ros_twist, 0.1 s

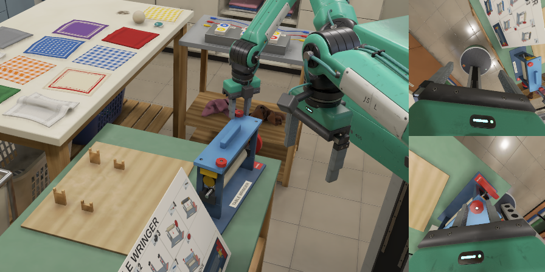R 188 -511 219, -1 0 -100, -100 2 1, 43. L 420 57 492, 0 0 -100, 0 -100 0, 110. Base. Camera 952 572 999, -42 -72 -55, -87 48 4

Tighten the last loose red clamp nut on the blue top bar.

right_twist: {linear: {x: 0.000, y: 0.000, z: 0.000}, angular: {x: 0.00, y: 0.00, z: 0.00}}
right_gripper: {position: 0.046}
left_twist: {linear: {x: 0.000, y: 0.000, z: 0.000}, angular: {x: 0.00, y: 0.00, z: 0.00}}
left_gripper: {position: 0.110}
cmd_vel: {linear: {x: 0.000, y: 0.000}, angular: {z: 0.00}}
